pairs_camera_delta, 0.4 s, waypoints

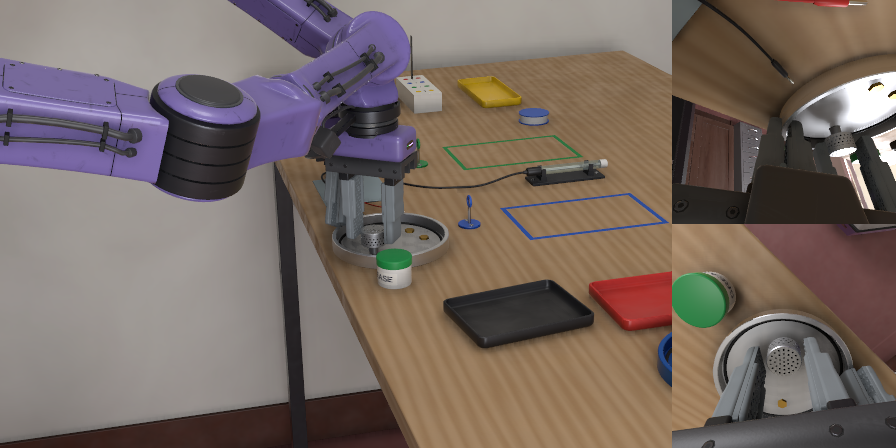R 44 5 1307, 4 93 38, -90 -13 42, 37. L 6 -10 1372, -8 98 -19, 78 -6 -63, 7. Camera 534, -4 -93 -38

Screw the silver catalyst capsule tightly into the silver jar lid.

R: position x=+0 y=+0 z=+0 rotation rx=-2.4 ry=-51.5 rz=-20.9 | L: position x=+0 y=+1 z=+0 grip=+1
